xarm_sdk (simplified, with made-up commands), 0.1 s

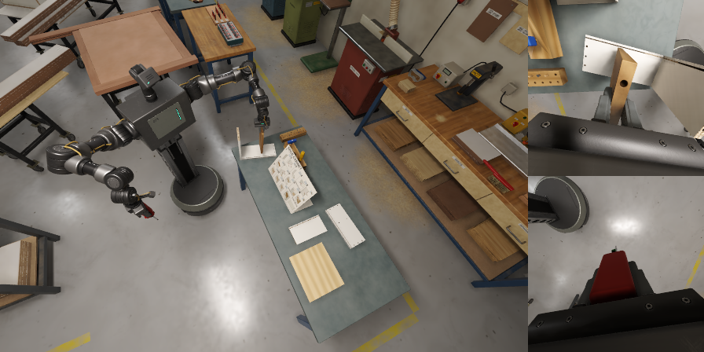R 505 -421 497, -1 1 -100, 99 -15 -1, 42. L 448 511 266, 0 -1 -100, -63 -77 1, 16. Base. Camera 1166 -321 1575, -30 37 -88, 74 67 4
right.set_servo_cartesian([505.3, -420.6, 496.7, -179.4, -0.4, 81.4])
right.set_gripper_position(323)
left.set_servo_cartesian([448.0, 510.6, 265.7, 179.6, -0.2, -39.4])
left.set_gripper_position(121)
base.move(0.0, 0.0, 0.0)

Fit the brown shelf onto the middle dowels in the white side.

right.set_servo_cartesian([504.7, -421.1, 497.7, -179.4, -0.5, 81.4])
right.set_gripper_position(249)
left.set_servo_cartesian([448.0, 510.5, 261.5, 179.9, 0.2, -39.4])
left.set_gripper_position(0)
